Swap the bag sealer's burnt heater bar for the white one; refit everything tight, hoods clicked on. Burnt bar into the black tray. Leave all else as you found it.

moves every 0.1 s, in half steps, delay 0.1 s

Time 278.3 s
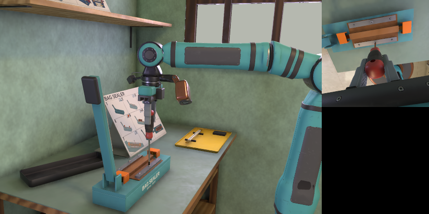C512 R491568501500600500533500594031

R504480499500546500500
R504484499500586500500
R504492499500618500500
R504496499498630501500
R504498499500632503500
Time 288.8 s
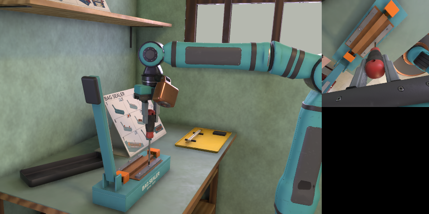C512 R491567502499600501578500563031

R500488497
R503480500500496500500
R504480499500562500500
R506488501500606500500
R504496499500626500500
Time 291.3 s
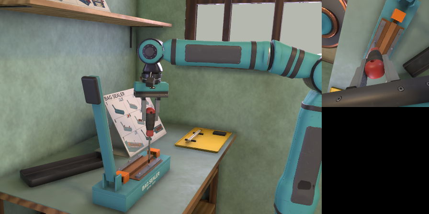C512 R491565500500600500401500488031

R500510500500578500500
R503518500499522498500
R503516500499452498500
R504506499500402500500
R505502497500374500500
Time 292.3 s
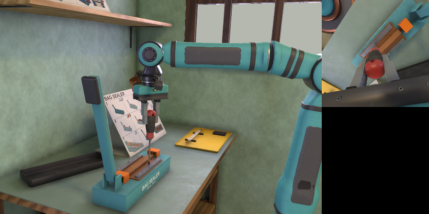C512 R491567500500600501421501439031

R506504501500362500500
R504504502500364500500
R504504502499364498500
R504504502499364498500
R504504502499362498500
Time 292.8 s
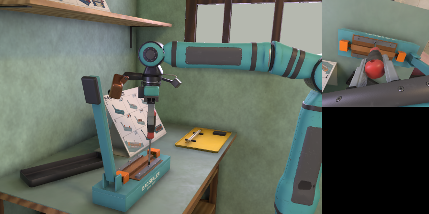C512 R492567501500600501513501401031

R502504503499362498500
R502504503499362498500
R502504503499362498500
R501504502499362498500
R501504502499364498500
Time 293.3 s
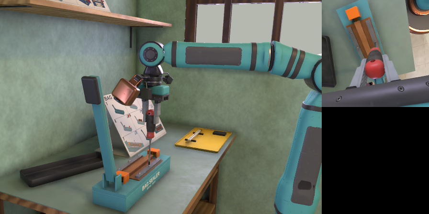C512 R492567501500600501592500461031

R500504500500364497500
R500504500500364497500
R499504498500362497500
R499504498500362497500
R499504498500372497500
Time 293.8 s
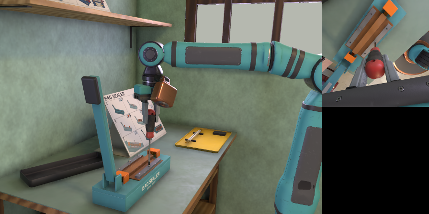C512 R491567502499600501580500559031

R500504500499414498500
R502504499499458498500
hold
hold
hold
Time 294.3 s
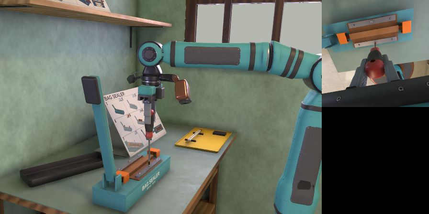C512 R491567502500600500534500594031

R504496502
R507490507500502500500
R523484526501508502500
R543480548503516505500
R569488581507526507500
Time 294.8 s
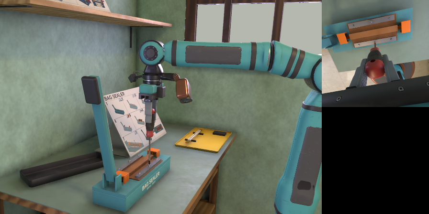C512 R492566504499600500537501593031

R583498601507534510500
R591508612508540511500
R595510614508542511500
R593512613510542510500
R592512614511542509500
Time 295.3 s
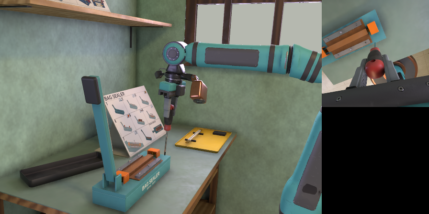C512 R510567526492600505560501580031

R589512613511544509500
R587512610513544508500
R586514609512544506500
R583514608513542505500
R580514608513542505500
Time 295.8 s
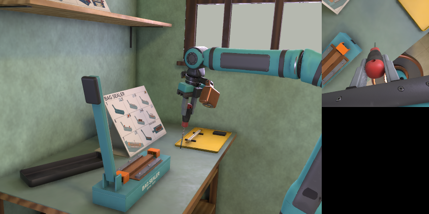C512 R527570548489598515580500560031

R579514606513542505500
R574514607513542505500
R573514608515542504500
R570516607515542504500
R568516608517544503500
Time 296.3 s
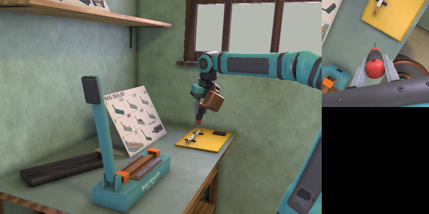C512 R545574574491596528596500529031

R567516610516544501500
R562516610514542500500
R558516611514542500500
R556518612514542500500
R556518615516542499500
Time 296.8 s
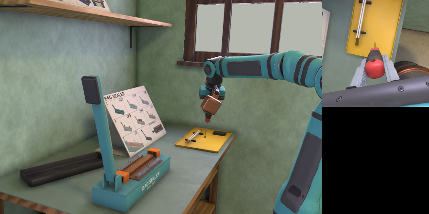C512 R559578598501592539600500497031

R554518616515542497500
R550516614515540497500
R544516608514538495500
R535514588510530498500
R525508563508522497500
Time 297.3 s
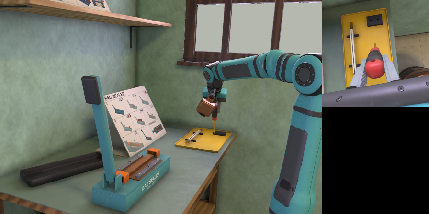C512 R569583623516588545594500467031

R514502534
R506498513503506498500
hold
hold
hold
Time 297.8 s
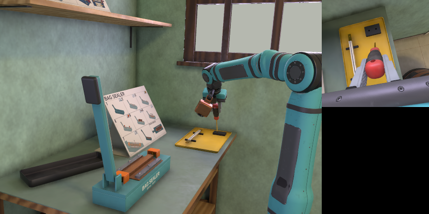C512 R572584629520586546592500460031

hold
hold
R498496497
hold
hold
R499498496
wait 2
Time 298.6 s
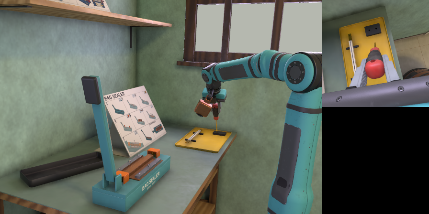C512 R572584629520586546592500460031

hold
R500508500501500502500
R500520500
R498530501
R497530500
R497520500
